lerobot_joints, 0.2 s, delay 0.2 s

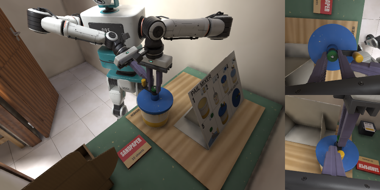R joints 112 -6 -103 117 -142 44 91, 305 270 235, 31 79 -53, 93 -37 0, 0. L joints 121 72 -101 122 -73 100 -145, 352 317 227, 0 0 -100, -26 -96 0, 29. Torso joints 397. Camera 810 449 657, -66 -28 -70, -32 94 -7
{"right_j1.pos": 112.5, "right_j2.pos": -6.0, "right_j3.pos": -102.7, "right_j4.pos": 116.8, "right_j5.pos": -142.3, "right_j6.pos": 44.2, "right_j7.pos": 90.6, "right_grip.pos": 0, "left_j1.pos": 120.8, "left_j2.pos": 72.4, "left_j3.pos": -101.4, "left_j4.pos": 121.8, "left_j5.pos": -72.5, "left_j6.pos": 100.4, "left_j7.pos": -145.2, "left_grip.pos": 22, "t1.pos": 397.2}

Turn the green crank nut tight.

{"right_j1.pos": 112.4, "right_j2.pos": -6.1, "right_j3.pos": -102.7, "right_j4.pos": 116.8, "right_j5.pos": -142.4, "right_j6.pos": 44.2, "right_j7.pos": 90.7, "right_grip.pos": 0, "left_j1.pos": 121.6, "left_j2.pos": 72.4, "left_j3.pos": -102.6, "left_j4.pos": 121.8, "left_j5.pos": -72.5, "left_j6.pos": 100.0, "left_j7.pos": -134.7, "left_grip.pos": 32, "t1.pos": 398.0}
